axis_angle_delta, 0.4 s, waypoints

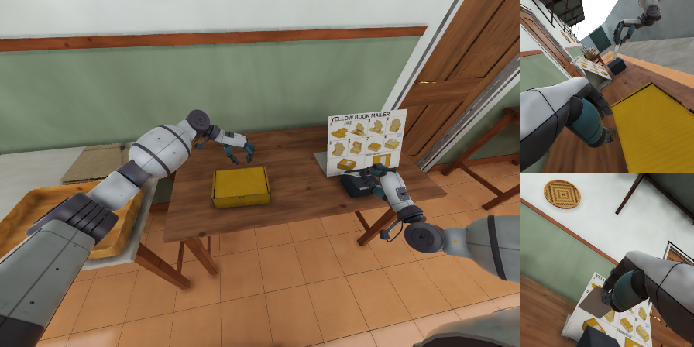R 563 -476 968, 86 2 -50, 50 2 86, 0, tips 21 51 152, 29 67 154, 6 67 154. L 783 -21 914, 0 -23 -97, 2 97 -23, 31, tips 21 -32 153, 30 -83 155, 6 -84 154. Base. Head -9 47. Camera 185 -11 1460, 67 -10 -73, -15 -99 0

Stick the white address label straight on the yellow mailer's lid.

right position: 2.6 10.9 0.1; rotation: 0.47 -0.04 -0.88 0.9; thumb: 0.1 1.3 -0.5; index: 0.0 -1.1 -0.5; middle: 0.0 -0.6 -0.3
left position: 0.0 0.0 0.0; gripper: 3.1; thumb: 0.0 0.0 0.0; index: 0.0 -0.1 0.0
base: 0.0 0.0 0.0
